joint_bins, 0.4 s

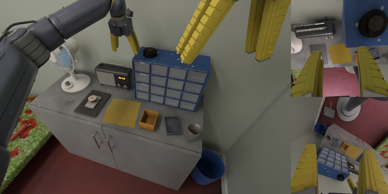R joints 123 30 -75 119 -93 127 -140, 351 -101 553, 0 0 -100, -21 98 0, 110. L joints 91 27 -74 74 -141 118 -3, 752 181 353, 23 -4 -97, -16 -99 0, 91. Camera 101 9 687, 70 8 -71, 11 -99 0

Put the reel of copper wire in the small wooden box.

128 128 128 128 128 128 128 255 111 161 130 155 129 121 133 153
